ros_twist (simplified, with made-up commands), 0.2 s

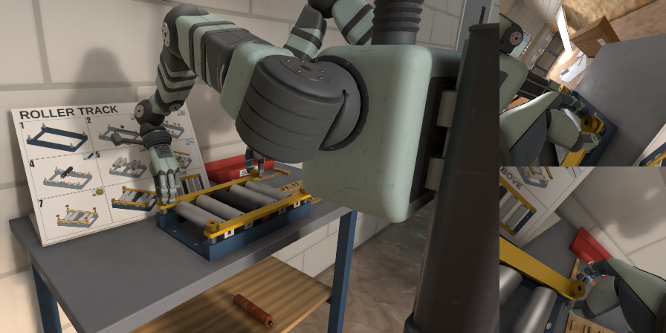R 473 -155 72, -2 0 -100, 95 -30 -2, 37, tips 12 15 104, 20 64 106, 5 64 105, -9 34 55. L 476 145 75, -1 0 -100, 98 -20 -1, 37, tips 12 -15 105, 20 -64 106, 6 -63 106, -8 -34 55. Base. Camera -173 524 375, 67 -68 -29, -71 -71 2

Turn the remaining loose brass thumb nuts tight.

right_twist: {linear: {x: 0.000, y: 0.000, z: 0.000}, angular: {x: 0.03, y: -0.02, z: 1.73}}
right_gripper: {position: 0.037}
right_thumb: {thumb_x: 0.000, thumb_y: 0.000, thumb_z: 0.000}
right_index: {index_x: 0.000, index_y: 0.000, index_z: 0.000}
right_middle: {middle_x: 0.000, middle_y: 0.000, middle_z: 0.000}
right_ring: {ring_x: 0.000, ring_y: 0.000, ring_z: 0.000}
left_twist: {linear: {x: 0.002, y: -0.004, z: -0.001}, angular: {x: 0.00, y: 0.00, z: 0.19}}
left_gripper: {position: 0.037}
left_thumb: {thumb_x: 0.000, thumb_y: 0.000, thumb_z: 0.000}
left_index: {index_x: 0.000, index_y: 0.000, index_z: 0.000}
left_middle: {middle_x: 0.000, middle_y: 0.000, middle_z: 0.000}
left_ring: {ring_x: 0.000, ring_y: 0.000, ring_z: 0.000}
cmd_vel: {linear: {x: 0.000, y: 0.000}, angular: {z: 0.00}}
